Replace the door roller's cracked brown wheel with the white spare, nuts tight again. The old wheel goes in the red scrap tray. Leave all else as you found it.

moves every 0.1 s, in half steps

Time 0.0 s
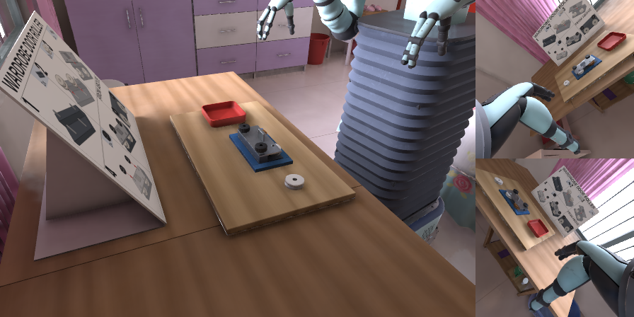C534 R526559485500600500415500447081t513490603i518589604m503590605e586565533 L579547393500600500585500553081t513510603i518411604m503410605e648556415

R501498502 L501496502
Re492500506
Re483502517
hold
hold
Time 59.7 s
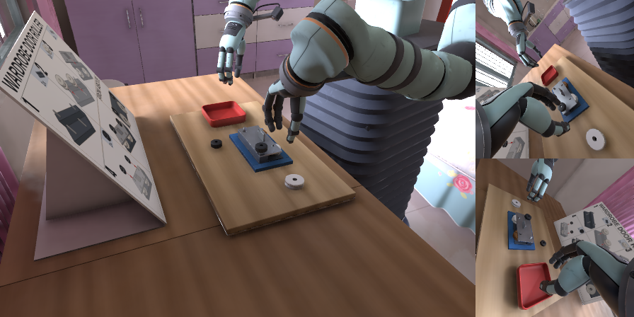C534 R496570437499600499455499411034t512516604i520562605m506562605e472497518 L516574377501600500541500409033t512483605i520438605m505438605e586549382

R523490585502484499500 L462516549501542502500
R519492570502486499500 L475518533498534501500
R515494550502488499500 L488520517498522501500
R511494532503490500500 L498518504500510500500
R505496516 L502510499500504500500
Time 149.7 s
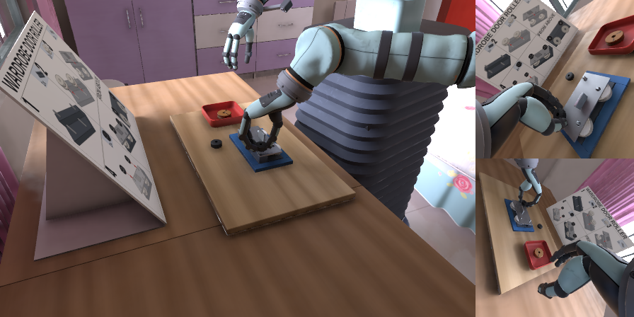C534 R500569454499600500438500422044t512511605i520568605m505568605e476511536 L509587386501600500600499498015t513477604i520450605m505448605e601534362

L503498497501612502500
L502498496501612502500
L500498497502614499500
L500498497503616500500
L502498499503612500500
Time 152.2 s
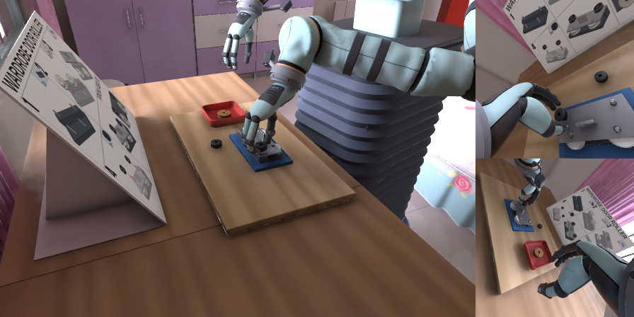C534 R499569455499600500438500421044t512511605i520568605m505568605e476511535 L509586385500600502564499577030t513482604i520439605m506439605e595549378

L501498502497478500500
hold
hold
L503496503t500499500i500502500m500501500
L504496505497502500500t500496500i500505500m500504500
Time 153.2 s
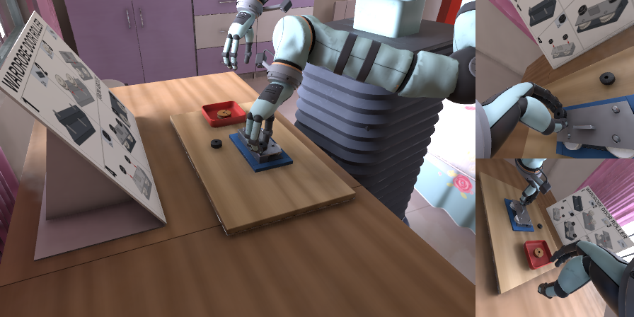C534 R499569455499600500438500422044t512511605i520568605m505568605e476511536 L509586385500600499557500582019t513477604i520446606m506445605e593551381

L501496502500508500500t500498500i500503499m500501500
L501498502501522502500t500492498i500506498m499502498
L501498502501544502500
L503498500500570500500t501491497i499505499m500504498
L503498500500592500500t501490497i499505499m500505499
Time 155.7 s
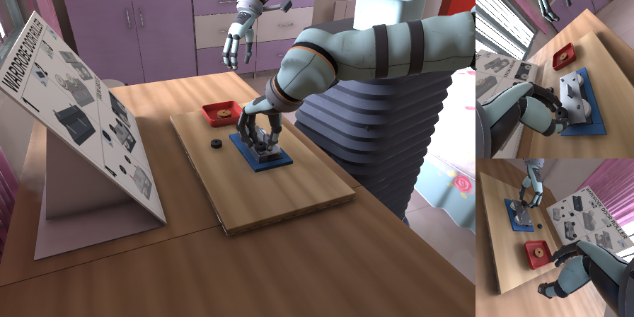C534 R500569454499600500438500422044t512511605i520568605m505568605e476511536 L509586385502600499584498446025t515480604i521443605m505442604e594523358

L504498505500398500500t499502500i500496500m500498500
L501496504501398502500i499497500e524544517
L500496503500398503500t498501500m500498501
L500496500497396503500
L500498500497396503500
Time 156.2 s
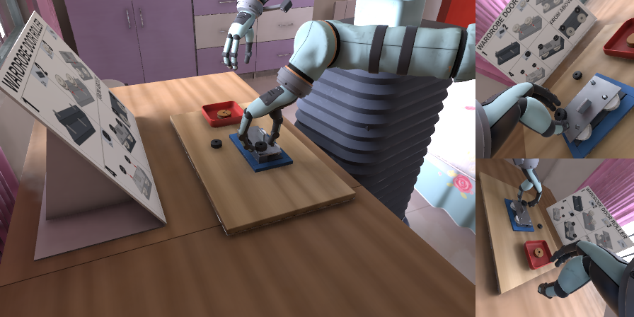C534 R500569455499600500438500422044t512511605i520568605m505568605e476511536 L509586386501600502592499539029t513481604i520439605m505440605e599533362

L500498500498406501500
L502500499497420500500
L503500500496442498500
L504500502496462498500
Lt500501500m501500500
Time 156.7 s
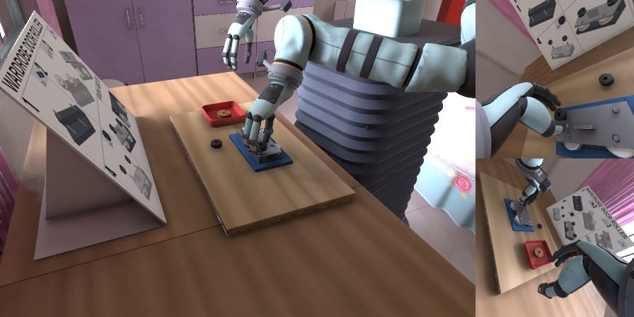C534 R499569455499600500438500421044t512511605i520568605m505568605e476511536 L509586386500600501557499582029t513481604i520439605m505439605e592546375

L503498500499494498500
hold
hold
L503498500497502500500t500498500i500502500m500503500
Lt500496500i500504500m500505500
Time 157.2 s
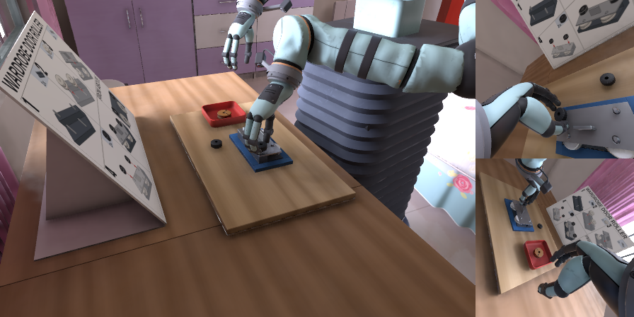C534 R499569455499600500438500422044t512511605i520568605m505568605e476511536 L509586385500600500556500583028t513481604i520440605m506441605e592547376

Li500504500m500505500
Lt500497500i500504500m500505500
Lt500497500i500504500m500505500
L500498500500502500500i500504500m500505500
L500498500500504500500t500502500i500505500m500500499
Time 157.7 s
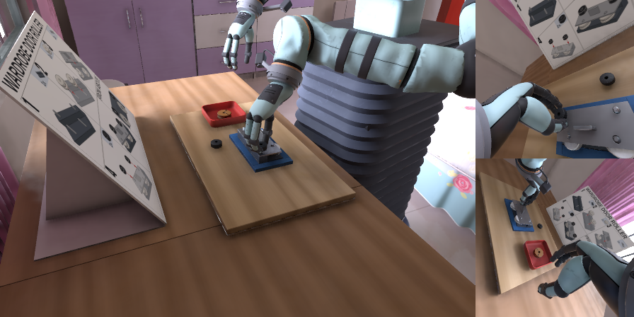C534 R499569455499600500438500422044t512511605i520568605m505568605e476511536 L509586385500600500557500582019t513478604i520447605m506447606e592547376

L503498500500508500500i500505500e501490489
L503498500500522500500t500499500i500500499m500502499e508480475
L501498502500542500500t500492499i499502499m499505499
L501498502500570500500t501487497i499505498m499507498
L503498500500594500500t501483496i499508498m499509497
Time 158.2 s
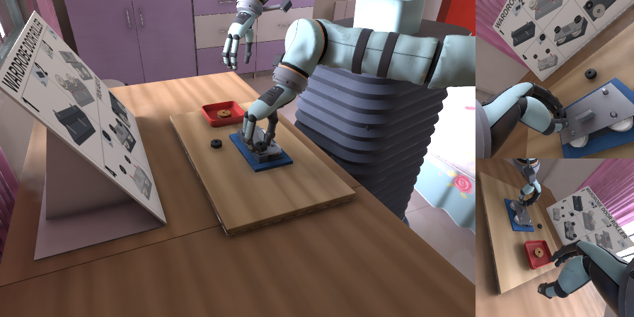C534 R500569455499600500438500421044t512511605i520568605m505568605e476511536 L509587385501600499586500551017t514477604i520448605m505448605e596540368

L503496500501604502500e527424439
L503498500503606500500t500485496
L504498499503602500500
L503498497503598500500
L502498496500594500500
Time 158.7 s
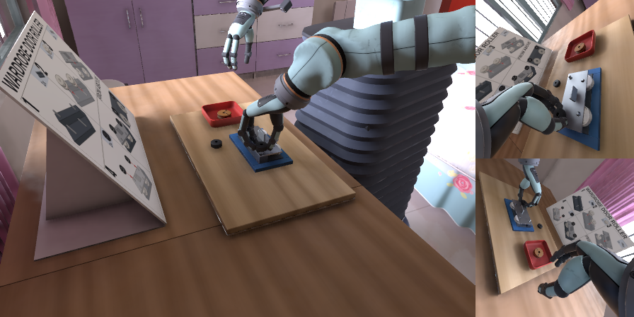C534 R499569455499600500438500422044t512511605i520568605m505568605e476511536 L509587385501600499591499459016t514476604i520448605m505448605e597520356

L501498494500592500500
L500498497503598500500t498486495
L500498500503604500500
L500496500501578502500
L500496500501536502500
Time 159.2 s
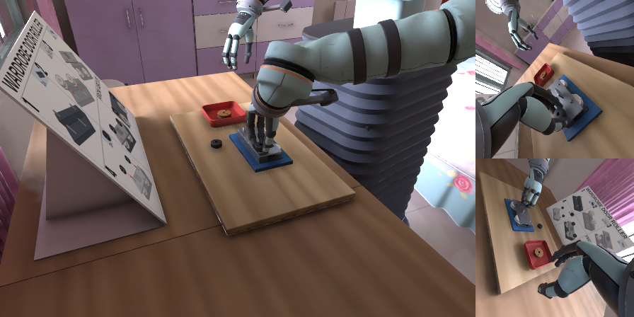C534 R499569454499600500438500421044t512511605i520568605m505568605e476511536 L509587385499600500534501406016t514476604i520448605m505448605e585521361

hold
hold
L500498500499498498500t498490497i499505498m500507497
L500496500497494497500t500497499i500501499m500502499
L500494500497474497500t500501500i500499500m500499500
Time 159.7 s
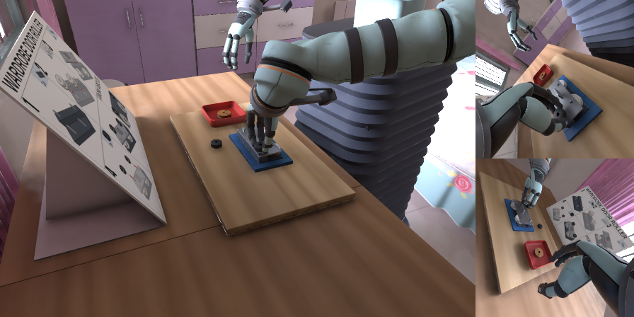C534 R500569455499600500438500422044t512511605i520568605m505568605e476511536 L509587385500600499537499407017t514477604i521448605m505447605e584521361

L500494500499450498500i500498500m500499500
L502494499500424500500t500502500i500498500m500498500
L503496500500406500500t500502500i500498500m500498500
L504496502500406500500t500505500i500494500m500493500
L504496505501410502500t499503500i499494500e533514496
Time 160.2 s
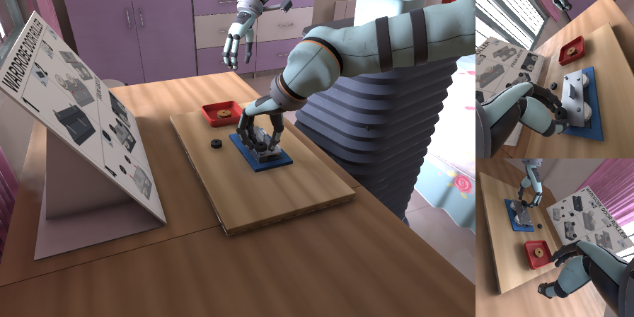C534 R500569455499600500438500422044t512511605i520568605m505568605e476511536 L509586385502600500591498460027t514481604i521442605m505442606e594516355

L501496504501406502500
L500496503500400503500i499499500
L500496500497396503500
L500496500497396503500
L500498500498402501500
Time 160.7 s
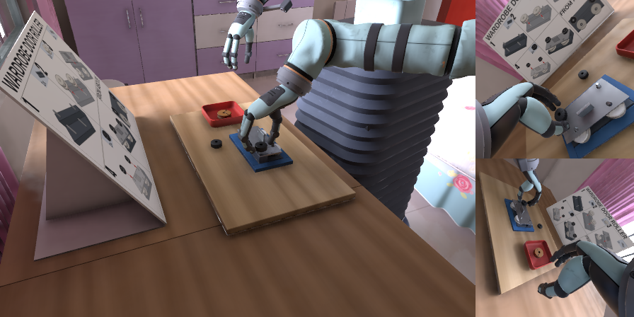C534 R500569455499600500438500422044t512511605i520568605m505568605e476511536 L509586385500600502586499551030t513482604i520440605m505439606e597532362

L500500500497414500500
L501500502496436498500
L503500503496458498500
L503500500499478498500
L503498500499492498500
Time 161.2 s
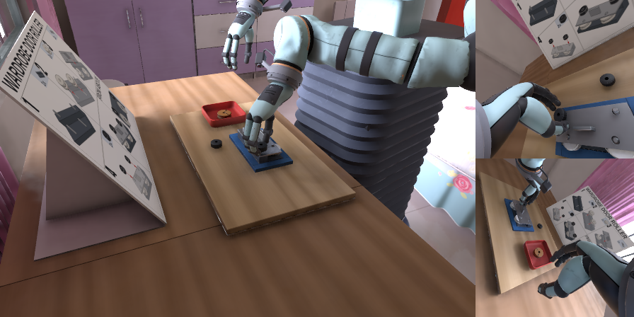C534 R499569455499600500438500421044t512511605i520568605m505568605e476511536 L509586385500600501556499583030t513482604i520440605m505439606e591542372

hold
hold
L504498502i500501500m501502499
L504498502497500500500t499496500i500505500m501506499
Lm500505500
L503498500500502500500i500505500m500504500
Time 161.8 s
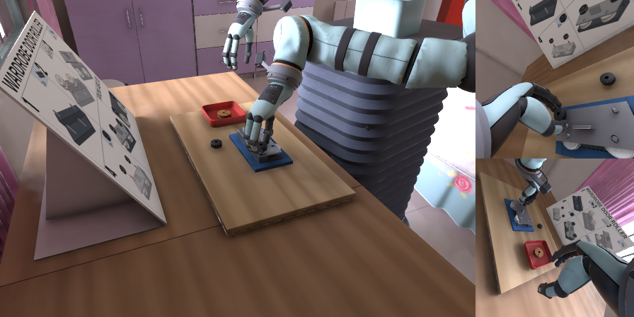C534 R499569455499600500438500422044t512511605i520568605m505568605e476511536 L509586385500600500556500583024t513479604i520443605m506443605e590543373

Lt500497500i500505500m500504500
Lt500497500i500505500m500505500
L503496500500502500500i500499500m500505500
L501496502500508500500i500502499m500501499
L501498502500524500500t501492498i499505498m500503498
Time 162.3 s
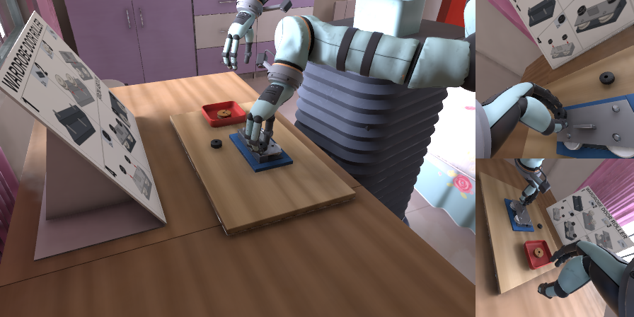C534 R499569455499600500438500422044t512511605i520568605m505568605e476511536 L509586385500600500559500581019t512478604i520446605m506447606e591542372

L501498502500544500500t501489497i499507498m500504498
L503498500500570500500t501492498i499505499m500503499
L503498500500594500500t500491498i499506499m499504499e533434442
L503498500502604499500t500489497i499507498m499504498
L503498500503606500500t500488497m500505498
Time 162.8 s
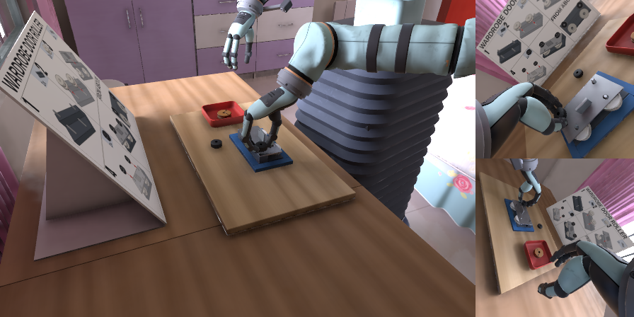C534 R500569455499600500438500422044t512511605i520568605m505568605e476511536 L509587385501600499597499523017t513476604i520446605m505447605e598529360

L503498500503598500500t501487496i499509497m500506497
L503498500503588500500t501487496e471424477
L503498497501584502500
L500496497500584500500i499508498
L499496498500586500500
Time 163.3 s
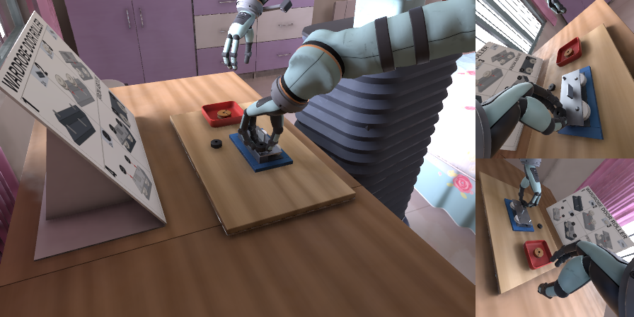C534 R499569455499600500438500422044t512511605i520568605m505568605e476511536 L509587385500600499581499441016t514475604i520447605m505447604e592514355

L500496500503594500500
L501496502503596500500
L501496502503562500500
L501496502500522500500
L503496503t498488496i498509497m500506498
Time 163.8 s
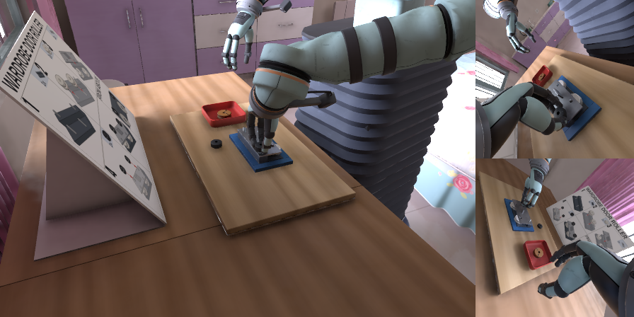C534 R499569454499600500438500421044t512511605i520568605m505568605e476511536 L509587385499600500531501405016t514475604i521447606m505447604e583519361

Lt498493498i498506498m500504499
Lt499495499i499504499m500503500
Lt501498500i500501500m500501500
L500496503500494497500t501500500i501499500m500500499
L501496502500474497500t501500500i500499500m500499499
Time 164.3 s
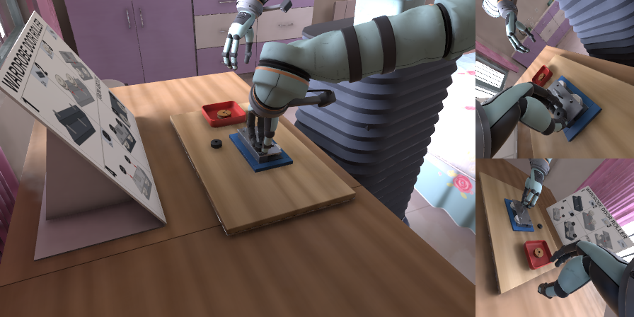C534 R499569455499600500438500422044t512511605i520568605m505568605e476511536 L509587385500600500533500406018t513477604i521446606m505447605e582519361

L501494502500450500500t500501500i500498500m500498500
L503494500498424501500t500502500i500497500m500497500
L503496500498406501500t500504500i500494500m500495501e538460471
L503496500501406502500t500504500
L504496505503416500500t500502500i499497500m500497500e526498491
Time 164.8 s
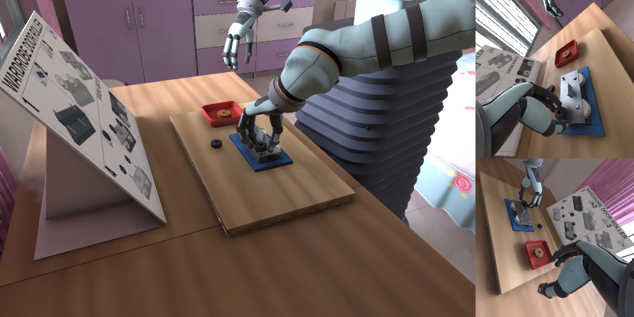C534 R500569455499600500438500422044t512511605i520568605m505568605e476511536 L509587385501600499587499450027t513481604i521440606m505442605e592511354

L502496509501418502500m501498500e539560510
L501498504498406501500e532584523
L500496497498396501500
L500496497498392501500t499501500
L500498500497398503500
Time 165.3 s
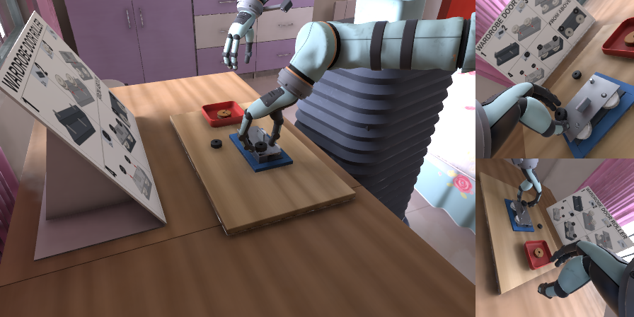C534 R500569454499600500438500422044t512511605i520568605m505568605e476511536 L509586385501600502593499537029t513482604i520439606m506440605e597529360

L501498502496410501500
L501500502497428500500
L501500502499450498500
L504500502497472497500
hold
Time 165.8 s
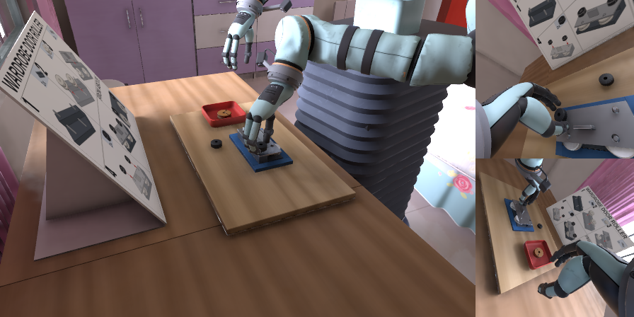C534 R499569455499600500438500421044t512511605i520568605m505568605e476511536 L509586385500600501557499582030t512482604i520439606m506440605e590541371

L503498500497498500500
hold
L503498500500500500500
Lt500495500i500506499m500505500
hold
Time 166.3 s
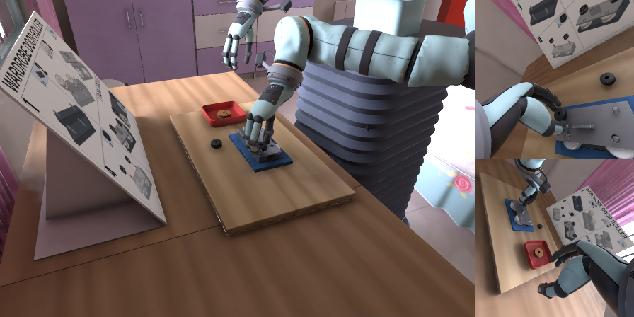C534 R499569455499600500438500422044t512511605i520568605m505568605e476511536 L509587385500600500556500583025t512480604i520442605m506442605e590541371

Li500506500m500505500
Lt500496500i500504500m500505500
Li500504500m500505500
L500498500502502499500t500501500i500501500m500501500
Lt501495498i499503499m499503498
L503496500500504500500t501488496i499505498m499505497
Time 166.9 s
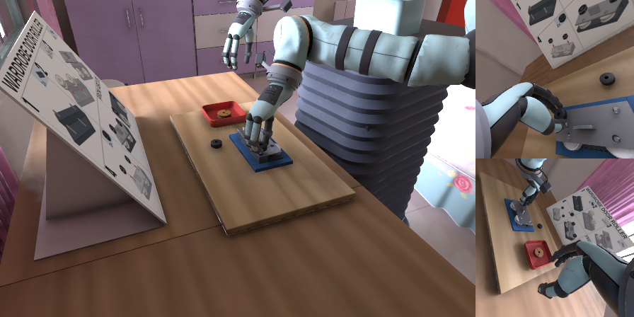C534 R499569455499600500438500422044t512511605i520568605m505568605e476511536 L509587385500600501557499582019t513478604i520447605m506446605e590541371

L503496500498514501500t502484495i499507498m499507497
L503496500498530501500e510476474
L501496502500554500500i499507498
L503498500502582499500t500486496m500507497
L503498500502600499500
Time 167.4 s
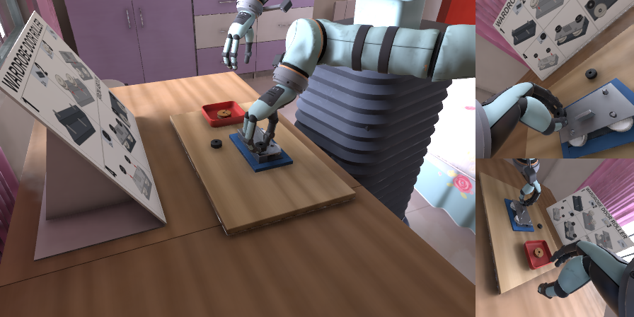C534 R499569455499600500438500421044t512511605i520568605m505568605e476511536 L509587385501600500585499552016t514475604i520448605m505447605e595533363

L503498500500606500500t499486496e520426455
L503498500501604502500
L503498500503594500500
L502498499503584500500
L500498497500582500500
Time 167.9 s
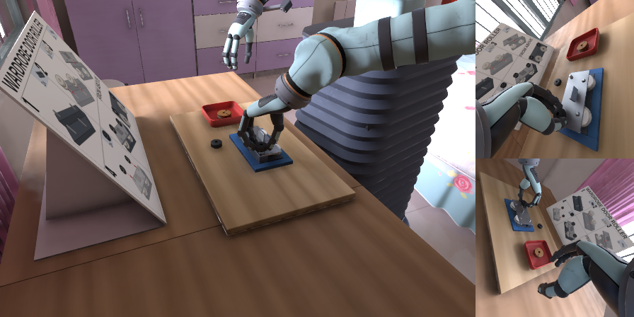C534 R500569455499600500438500422044t512511605i520568605m505568605e476511536 L509587386501600500593499464015t513475604i520448605m505447605e594514355

L499496496500582500500
L500496500502588499500
L500498500503598500500
L500498500503588500500t498487496
L500496503501550502500
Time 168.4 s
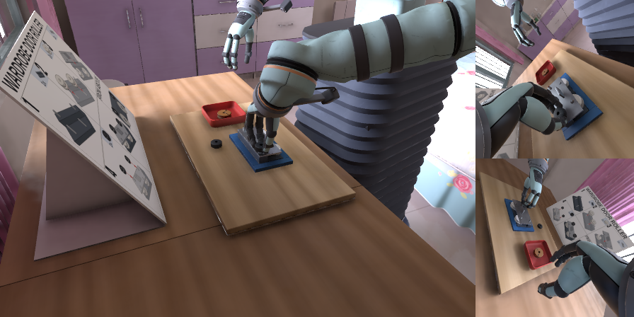C534 R500569454499600500438500422044t512511605i520568605m505568605e476511536 L509587385500600500536500407015t514475604i520447605m505447605e583519360

hold
hold
L501498502499498498500t498489497i499506498m500506498
L501496502500494497500t499495499i499503499m500502499
L501496502502474499500t500501500i500499500m500499500
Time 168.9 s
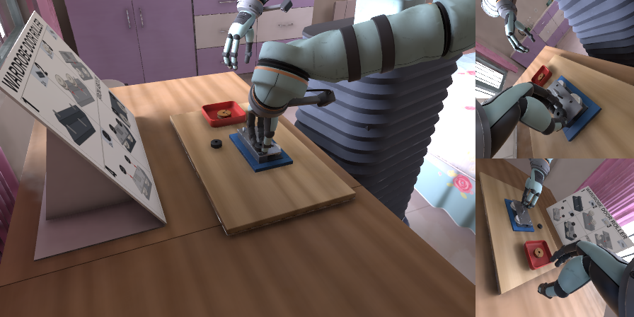C534 R500569455499600500438500421044t512511605i520568605m505568605e476511536 L509587385501600500532500405016t514476604i520448605m505446605e582519361

L500494500500450500500e530486480
L502494499497424500500t501501500i500498500m500499500
L503496500498406501500t501502500i500498500m500498500
L504496502501408502500t500504500i500497500m500496500
L504496505503418500500i500497500e521492491
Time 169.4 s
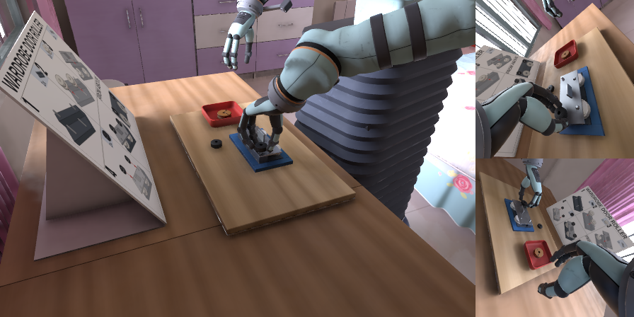C534 R500569455499600500438500422044t512511605i520568605m505568605e476511536 L509586385502600499586498449023t514479604i521444605m505443605e591510354

L502498509501420502500t500502500i500497500m500497500e535550505
L501498504498408501500t500501500i500497500e534582519
L500496497498396501500t499501500m500498500
L500496497498392501500
L500498500497396503500m501499500
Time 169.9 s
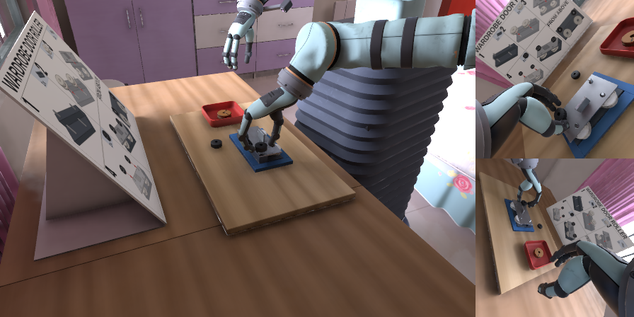C534 R500569454499600500438500422044t512511605i520568605m505568605e476511536 L509586385501600502594498535029t513481604i521440605m505440605e596527359

L500500500496408501500i499500500
L503500500497426500500
L504500502497448500500
L504500502497470497500e479516522
L503498500499486498500
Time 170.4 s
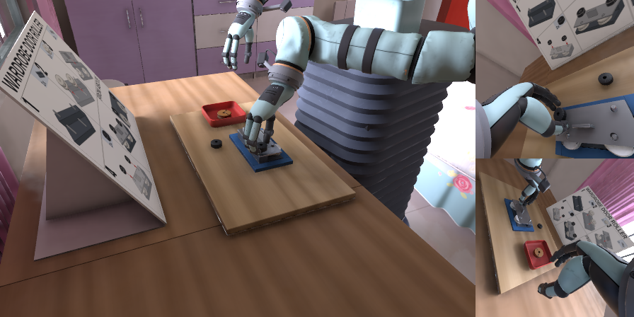C534 R499569455499600500438500421044t512511605i520568605m505568605e476511536 L509587385500600501557499582029t513481604i520440605m506439605e589539369

hold
L503498500499500498500
hold
L501498502
Lt500497500i500504500m500504500
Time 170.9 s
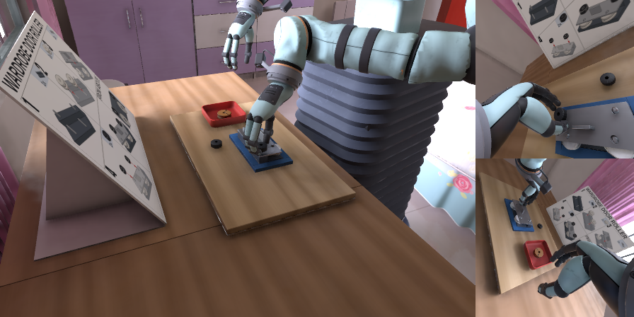C534 R499569455499600500438500422044t512511605i520568605m505568605e476511536 L509587385500600500556500583029t513481604i520440605m506440605e589539370

Lt500496500i500505500
Li500505500m500504500
L503498500500502500500t500497500i500505500m500504500
Lt500497500i500505500m500504500
Lt500502500i500505500m500504500
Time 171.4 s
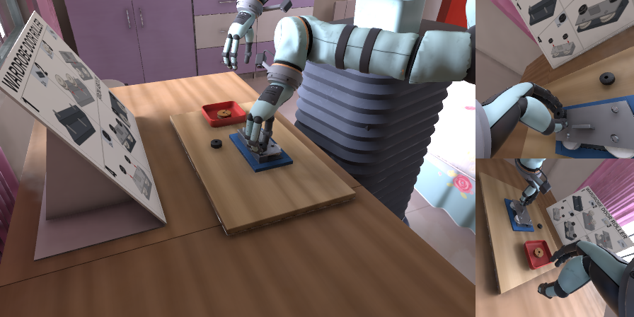C534 R499569455499600500438500422044t512511605i520568605m505568605e476511536 L509587385500600500556500583019t513478604i520446606m506445605e589539370

L501498502500502500500t500499500i500502499m499500500
L501498502500504500500t500492498i499504498m500502499
L501498502498512501500t501485496i499505498m500504498
L503496500498528501500t501483495i499507498m500506497
L503496500500550500500i499508498m499507498
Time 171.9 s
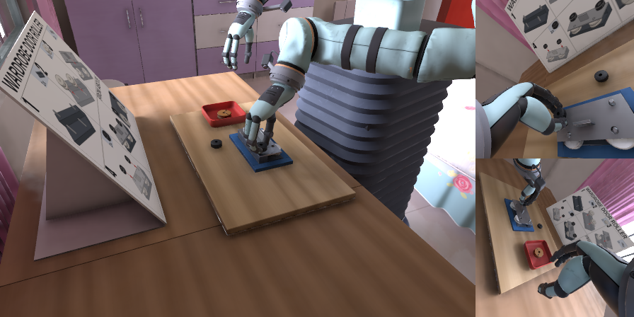C534 R499569455499600500438500421044t512511605i520568605m505568605e476511536 L509587385500600500569500572017t513476604i520447605m505446605e591537368

L503498500502580499500
L503498500500600500500e532432448
L503498500500608500500i499509497
L503498500502604499500
L503498500503592500500
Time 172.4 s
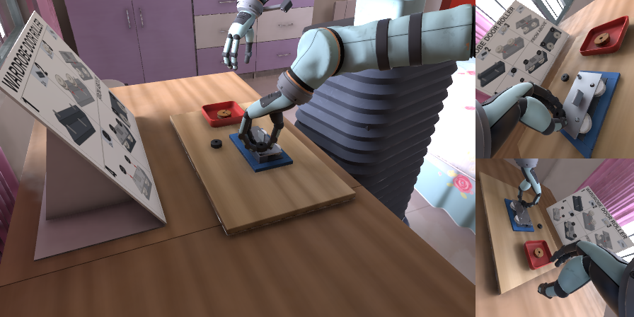C534 R500569454499600500438500422044t512511605i520568605m505568605e476511536 L509587386501600499599499488016t513476604i520448605m505447605e596520356

L502498499503580500500e465430485
L500498497500576500500
L499496496500576500500e476502509
L500498497502580499500
L500498500503590500500
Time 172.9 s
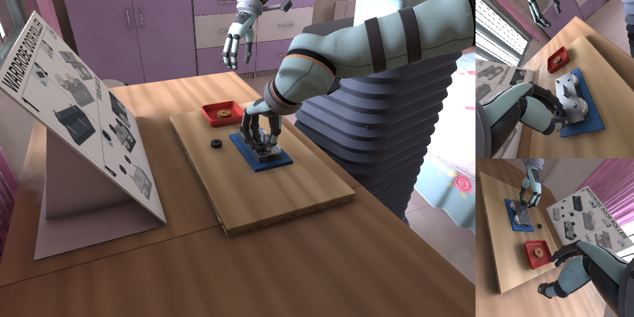C534 R500569455499600500438500422044t512511605i520568605m505568605e476511536 L509587385501600499565499424016t514476604i520448605m505447605e589514356

L500498500503598500500
L500496500503570500500
L498496501501530502500
Lt499486496
hold
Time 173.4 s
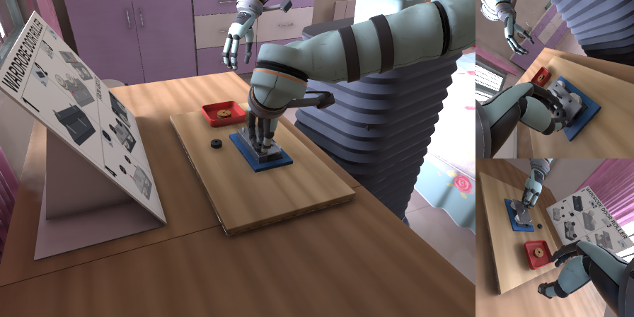C534 R500569454499600500438500421044t512511605i520568605m505568605e476511536 L509587385499600500528501404016t514476604i520448605m505447605e581518361

Lt499488496i498507498m500505497
L501498502499498498500t500495499i499503499m500502499
L501498502499496498500t501500500i500499500m500499500
L500496503499480498500t500501500
L501494502499456498500t500501500i500498500m500498500
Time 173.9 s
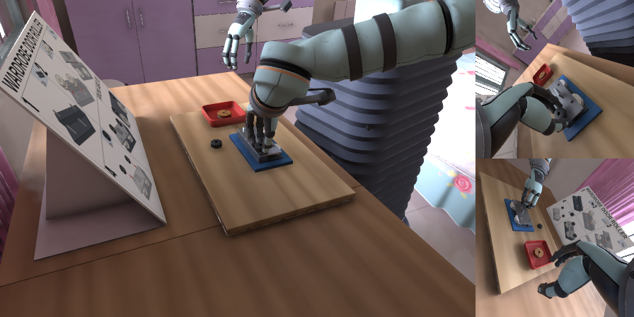C534 R499569455499600500438500421044t512511605i520568605m505568605e476511536 L509587385501600499540499408020t514478604i520446605m505446605e582518360

L503496500500428500500t500502500i500498500m500497500e540476473
L503496500498406501500t500504500i500495500m500495500
L503496500498406501500i500493500m500495500
L503496503501418502500t499502500e518478488
L504496507503422500500i500498500m501498500e533536499
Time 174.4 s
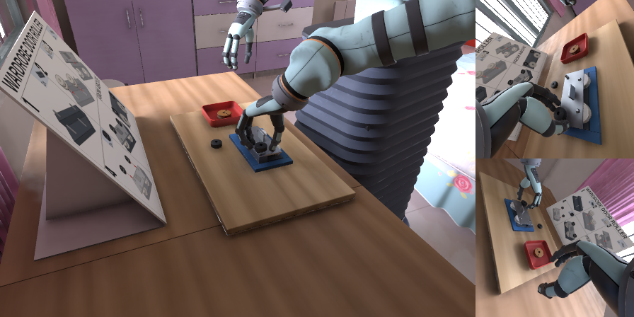C534 R500569455499600500438500422044t512511605i520568605m505568605e476511536 L509587385502600500593498464030t514482604i520439605m505440605e591509354

L502496506501412502500e539576512
L500496500498398501500
L499496496497392503500
L500496497497394503500
L500498500498404501500
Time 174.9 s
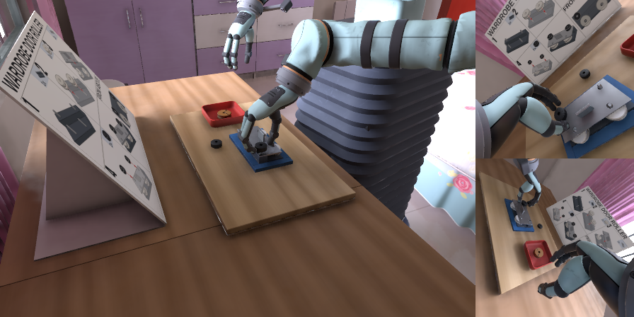C534 R500569455499600500438500422044t512511605i520568605m505568605e476511536 L509586385500600502583499555030t513482604i520439605m506439605e594528360

L501500502497418500500
L501500502496442498500
L504500502496464498500
L504498502497482500500
hold
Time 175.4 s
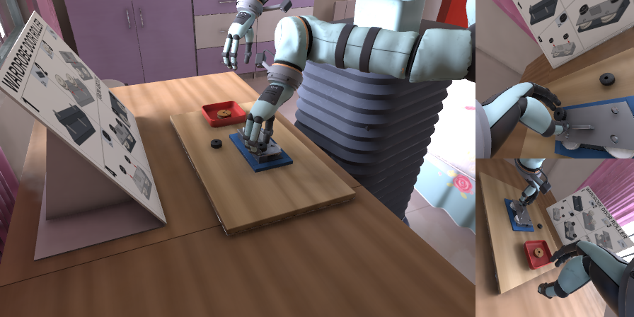C534 R499569455499600500438500421044t512511605i520568605m505568605e476511536 L509587385499600501555500583030t513482604i520439605m506439605e589538369

hold
L502498499t500498500i500503500m500502500
L502498499497502497500t500495500i500505500m500505500
Li500505500
Lt499496500i500505500m500505500
Lt499501500i500505500m500505500
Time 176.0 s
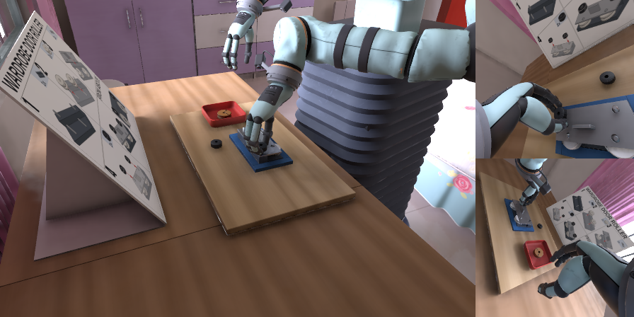C534 R499569455499600500438500422044t512511605i520568605m505568605e476511536 L509587385501600500556500583021t513478604i520445605m506444605e588538369

L502496499500502500500i500505500m500505500
Lt500499500i499501500m499500500
L503498500500506500500t501492498i499502499m500501499
L503498503500524500500t501486497i499504498m500503498e509480482
L501498502500544500500m500504498
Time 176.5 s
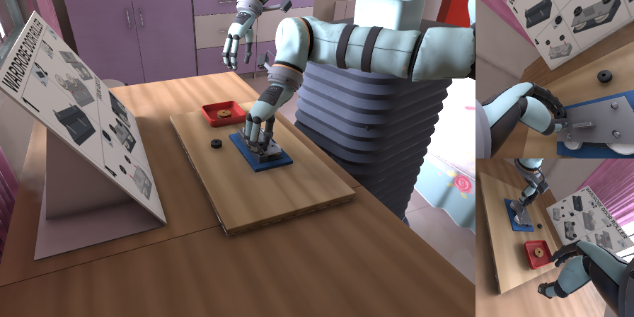C534 R499569455499600500438500422044t512511605i520568605m505568605e476511536 L509587385501600499563500577017t513477604i520447605m505447605e589536367

L503498500501572502500t501488497i499507498m500505498
L503498500503598500500t501488497
L503498500502608499500t501487496i499508498m500506498
L503498500502608499500t501485496i499509498m499507498e507422461
L501498502503596500500
